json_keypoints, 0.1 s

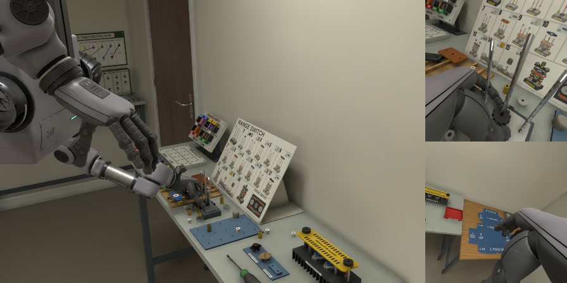R 325 -310 514, 0 0 -100, 100 0 0, 96, tips 15 -12 123, 26 105 124, 5 106 125, -16 106 122, -40 102 103. L 344 457 36, 64 -17 -75, -14 -98 10, 23, tips 15 -18 125, 22 -69 126, 5 -44 67, -12 -41 60, -27 -39 54. Base. Camera 554 -887 752, -12 94 -33, 99 11 -4
{"right": {"points": [325.3, -310.4, 634.3, 267.3, -310.4, 514.3, 383.3, -310.3, 514.3], "thumb": [15.0, -12.0, 123.1], "index": [25.9, 105.4, 124.4], "middle": [5.0, 106.3, 125.3], "ring": [-16.1, 106.2, 121.7], "little": [-39.7, 102.0, 103.2]}, "left": {"points": [266.7, 477.8, 125.3, 340.7, 436.1, 37.8, 346.7, 478.7, 33.3], "thumb": [14.9, -18.0, 124.7], "index": [22.4, -68.7, 125.6], "middle": [5.0, -44.0, 67.4], "ring": [-11.5, -41.1, 60.1], "little": [-27.4, -38.9, 54.0]}, "base": [0.0, 0.0, 0.000]}

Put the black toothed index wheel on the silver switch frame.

{"right": {"points": [325.4, -310.4, 634.3, 267.3, -310.4, 514.3, 383.3, -310.4, 514.3]}, "left": {"points": [267.5, 477.2, 133.3, 341.6, 436.3, 45.7, 347.4, 477.3, 41.3], "thumb": [14.9, -19.1, 124.7], "index": [22.1, -68.9, 125.6], "middle": [5.0, -44.0, 67.6], "ring": [-11.7, -41.3, 59.3], "little": [-27.7, -38.8, 54.1]}}
